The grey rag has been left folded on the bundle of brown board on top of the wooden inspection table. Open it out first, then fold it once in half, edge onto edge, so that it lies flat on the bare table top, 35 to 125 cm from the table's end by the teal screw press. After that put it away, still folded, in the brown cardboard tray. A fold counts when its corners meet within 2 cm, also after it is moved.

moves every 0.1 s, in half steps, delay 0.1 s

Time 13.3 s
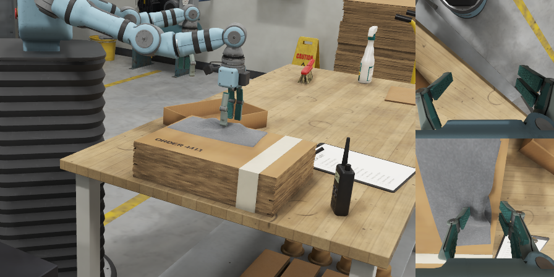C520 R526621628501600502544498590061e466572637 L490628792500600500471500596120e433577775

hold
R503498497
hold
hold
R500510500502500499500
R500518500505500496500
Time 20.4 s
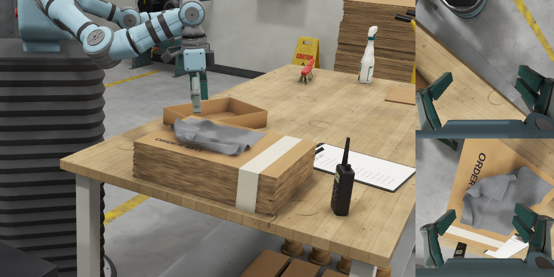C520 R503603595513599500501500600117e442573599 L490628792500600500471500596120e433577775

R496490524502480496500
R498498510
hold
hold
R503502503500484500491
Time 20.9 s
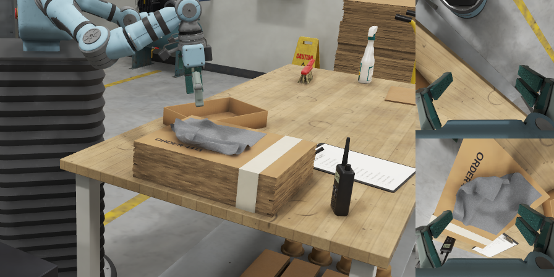C520 R502602599516599502489500599120e440572598 L490628792500600500472500596120e433577775

R505506506498468501482
R508510506497464503500
R508510506497464503479
R506508508497464500500
R506510508497464500489
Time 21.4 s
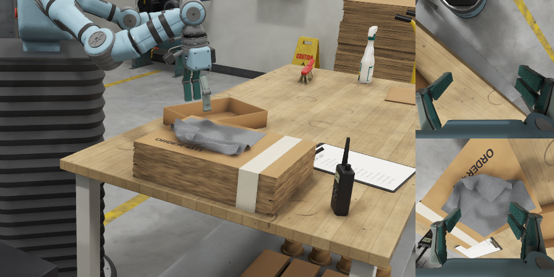C520 R504604600513599504461501592092e442574600 L490628792500600500471500596120e433577775

R507510505497464500500
R506508508499464498490
R506508508497464497500
R508508506496464498490
R508510506496464498500
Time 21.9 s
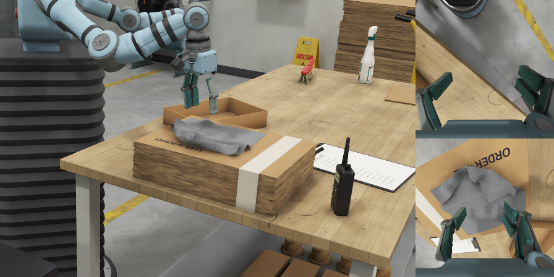C520 R506606602512599506431504573073e444575603 L490628792500600500471500596120e433577775

R506510508496464498489
R506508508496462498500
R506508508497464500490
R505510506497464500500
R508508506496462498491
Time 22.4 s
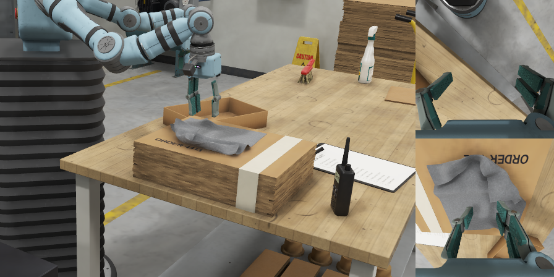C520 R507609604510599507412506548048e447577606 L490628792500600500471500596120e433577775

R508508506496464498500
R506508508496464498490
R506510508496464498500
R505510506496464501488
R507510505496464501500
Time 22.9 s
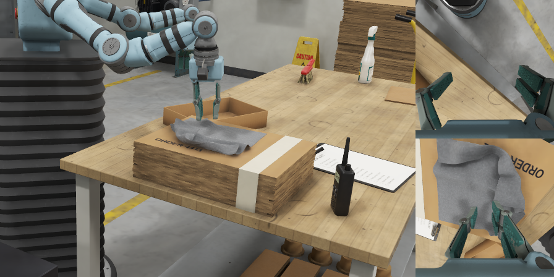C520 R509612606508599507401508511028e449578609 L490628792500600500471500596120e433577775

R508512506496466501490
R509520508494468505500
R508532509491472510500
R506540508490480513500
R504544505490490513500
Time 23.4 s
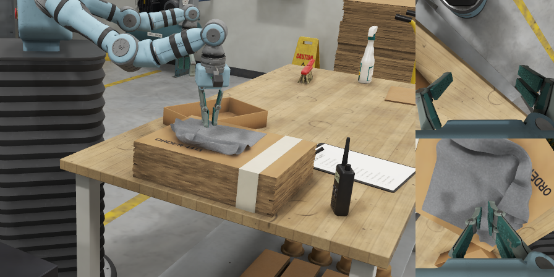C520 R511618607500600503402501481012e454578616 L490628792500600500471500596120e433577775

R501536502491496508500
R499522498494500502517
R490510498
R483504496499502498532
R482506494
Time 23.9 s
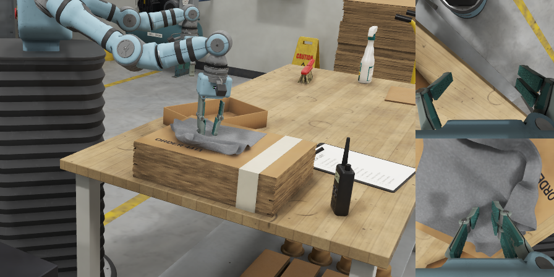C520 R510624608495600498403495478033e457579621 L490628792500600500472500596120e433577775

R482506494502500499524
R479506494
R479508494500500500526
R478508495501502502500
R478510495501502502527
